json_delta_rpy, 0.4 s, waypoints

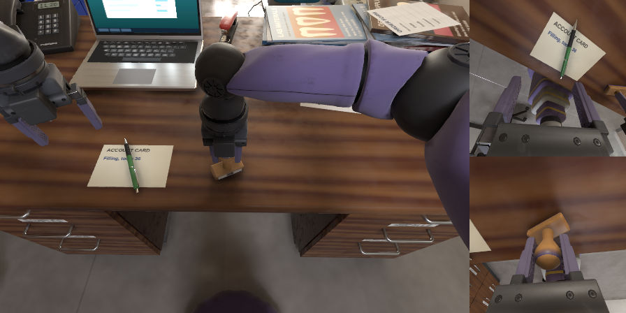R 381 20 49, 0 0 -100, 0 -100 0, 30. L 371 259 132, 1 -1 -100, 43 -90 1, 68. Camera 140 3 400, 56 1 -83, 1 -100 0

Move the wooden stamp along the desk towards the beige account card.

{"right": {"position": {"x": 0.2, "y": 0.0, "z": -0.7}, "rotation": {"roll": 0.0, "pitch": -0.1, "yaw": 0.0}, "grip": 0.80}, "left": {"position": {"x": 0.3, "y": 0.1, "z": -0.2}}}
